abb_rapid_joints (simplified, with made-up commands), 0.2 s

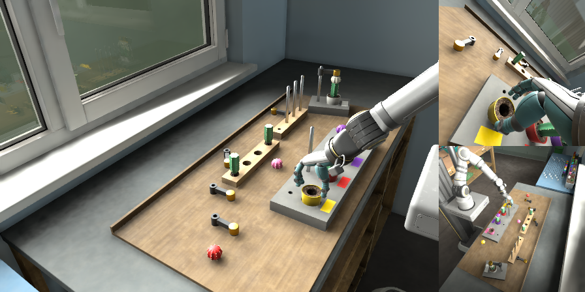R joints -99 30 -59 129 -21 17 83, 383 205 78, -2 2 -100, 97 -26 -2, 55, tips 12 5 105, 20 73 106, 5 73 105. Torso joints 536. Base. Camera 149 877 615, 51 -69 -52, -82 -57 -5
MoveAbsJ [-99.0,30.3,-58.5,129.4,-20.5,16.7,82.6], v10, fine, tool0;
g_MoveTo 55.2;
Set_thumb [12.2,5.3,104.7];
Set_index [20.2,73.0,105.6];
Set_middle [5.3,73.3,105.4];
Set_torso [536.5];
Set_base [0.0,0.0,0.0];

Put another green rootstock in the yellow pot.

MoveAbsJ [-89.8,24.8,-55.5,123.3,-21.8,20.1,72.5], v200, fine, tool0;
g_MoveTo 49.3;
Set_thumb [13.2,8.7,104.7];
Set_index [20.2,69.9,105.7];
Set_middle [5.3,69.2,105.4];
Set_base [0.0,-0.1,0.0];
